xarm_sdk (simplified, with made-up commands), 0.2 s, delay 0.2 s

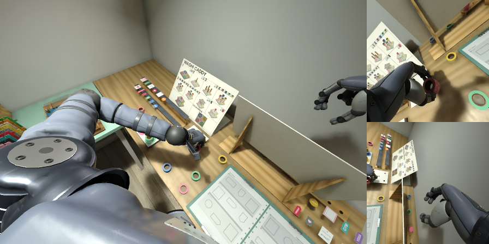R 530 -171 442, 0 0 -100, 82 57 0, 35, tips 15 22 124, 24 72 125, 7 71 125, -10 40 66, -22 39 60. L 434 150 98, 0 1 -100, -93 37 0, 37, tips 15 -20 124, 24 -72 125, 7 -73 126, -10 -41 57, -21 -40 52. Base. Head 30 52. Camera 116 37 728, 53 31 -79, 50 -87 0
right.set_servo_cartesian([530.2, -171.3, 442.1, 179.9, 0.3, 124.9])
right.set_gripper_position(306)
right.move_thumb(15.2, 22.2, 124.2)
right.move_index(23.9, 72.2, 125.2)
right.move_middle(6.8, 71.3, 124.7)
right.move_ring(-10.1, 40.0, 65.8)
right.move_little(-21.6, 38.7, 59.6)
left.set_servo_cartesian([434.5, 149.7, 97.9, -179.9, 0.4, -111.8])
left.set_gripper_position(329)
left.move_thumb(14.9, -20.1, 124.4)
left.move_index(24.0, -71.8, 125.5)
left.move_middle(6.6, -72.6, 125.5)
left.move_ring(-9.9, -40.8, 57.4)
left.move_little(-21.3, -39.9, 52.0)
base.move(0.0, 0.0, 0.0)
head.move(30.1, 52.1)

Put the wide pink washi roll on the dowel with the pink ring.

right.set_servo_cartesian([529.8, -170.7, 442.2, 179.9, 0.3, 124.9])
right.set_gripper_position(302)
right.move_thumb(15.1, 22.2, 124.2)
right.move_index(23.8, 71.8, 125.1)
right.move_ring(-10.2, 40.0, 65.7)
right.move_little(-21.1, 39.3, 59.2)
left.set_servo_cartesian([428.6, 240.8, 160.4, -180.2, 0.0, -111.8])
left.set_gripper_position(201)
left.move_thumb(16.2, -31.1, 123.0)
left.move_index(23.6, -65.6, 124.4)
left.move_middle(6.5, -67.2, 124.2)
left.move_ring(-10.0, -41.0, 56.7)
left.move_little(-21.3, -40.9, 51.0)
head.move(29.9, 52.1)
